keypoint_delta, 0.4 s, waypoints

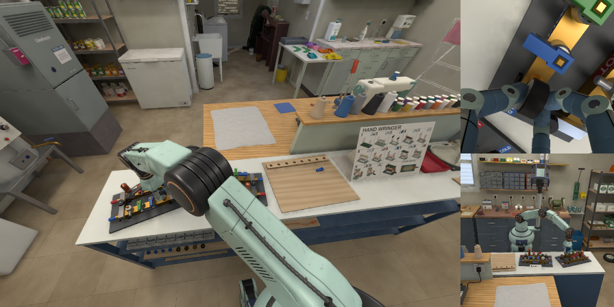R -314 636 342, 4 100 -3, -41 4 91, 10, tips 0 -18 144, 4 9 141, -6 9 141. Base. Head -6 47. Camera 715, 0 73 68, 100 0 0

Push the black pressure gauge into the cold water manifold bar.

R500497500505499489496499510t500530481i476479476m525480475 B500500500 E499500
